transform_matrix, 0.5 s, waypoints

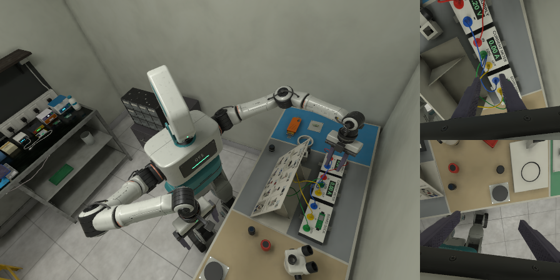R 394 -197 378, 0 0 -100, 0 -100 0, 128. L 545 445 252, 0 -17 -99, 100 5 0, 41. Base. Camera 746 -261 1229, -58 33 -74, 65 74 -18
right matrix: 1.000 0.000 -0.001 0.394 0.000 -1.000 0.000 -0.197 -0.001 0.000 -1.000 0.378; gripper: 0.128
left matrix: -0.048 0.999 0.004 0.545 0.985 0.048 -0.168 0.445 -0.168 -0.004 -0.986 0.252; gripper: 0.041
base: 0.000 0.000 0.000

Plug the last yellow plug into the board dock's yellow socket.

right matrix: 1.000 0.000 0.000 0.394 0.000 -1.000 0.000 -0.197 0.000 0.000 -1.000 0.378
left matrix: -0.042 0.999 0.001 0.533 0.999 0.042 0.000 0.478 -0.001 0.001 -1.000 0.272; gripper: 0.080
